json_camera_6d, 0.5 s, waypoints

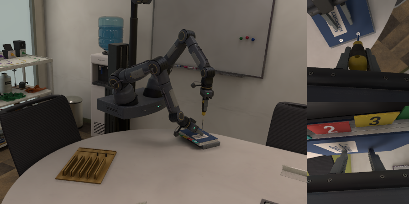R 279 186 2012, 66 46 59, -52 -29 80, 46. L 318 36 2029, -5 95 30, -11 -30 95, 31. Base. Camera 836, 5 -95 -30
{"right": {"position": [0.279, 0.186, 2.012], "rotation": [-0.540, 0.840, -0.051, -0.523, -0.287, 0.802], "gripper": 0.046}, "left": {"position": [0.318, 0.036, 2.029], "rotation": [-0.993, -0.014, -0.115, -0.106, -0.301, 0.948], "gripper": 0.031}, "base": [0.000, 0.000, 0.000]}

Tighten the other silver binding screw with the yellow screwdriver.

{"right": {"position": [0.279, 0.190, 2.013], "rotation": [-0.544, 0.837, -0.057, -0.523, -0.285, 0.803], "gripper": 0.046}, "left": {"position": [0.318, 0.037, 2.032], "rotation": [-0.281, 0.276, -0.919, -0.958, -0.131, 0.254], "gripper": 0.000}, "base": [0.000, 0.000, 0.000]}
